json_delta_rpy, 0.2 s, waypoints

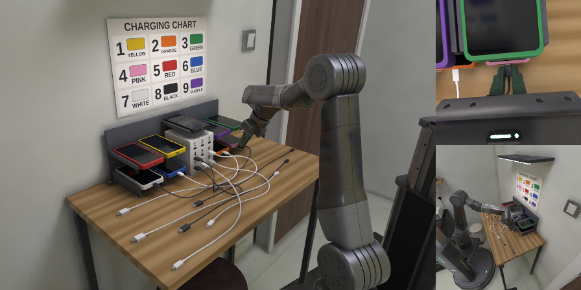R 78 -595 899, 23 -43 -87, -88 -47 0, 11. Camera 550 414 1384, -31 -86 -41, -94 34 2

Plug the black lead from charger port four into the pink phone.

{"arm": {"position": {"x": 4.4, "y": -9.2, "z": 0.9}, "rotation": {"roll": -0.7, "pitch": -0.2, "yaw": 0.0}, "grip": 0.00}}
